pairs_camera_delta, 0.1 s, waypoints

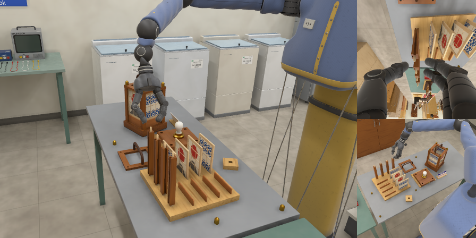R -109 -6 1253, 12 99 -4, 94 -11 32, 38, tips 0 -31 177, 15 29 178, -15 29 178. Base. Camera 1620, 4 -91 -42

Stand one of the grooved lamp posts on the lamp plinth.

position x=-4 y=+10 z=-8 rotation rx=-0.7 ry=-5.9 rz=-2.8 grip=-1 thumb thumb_x=+0 thumb_y=+0 thumb_z=+0 index index_x=+0 index_y=+0 index_z=+0 middle middle_x=+0 middle_y=-1 middle_z=+0 | base forward=+0 left=+0 turn_left=+0.0
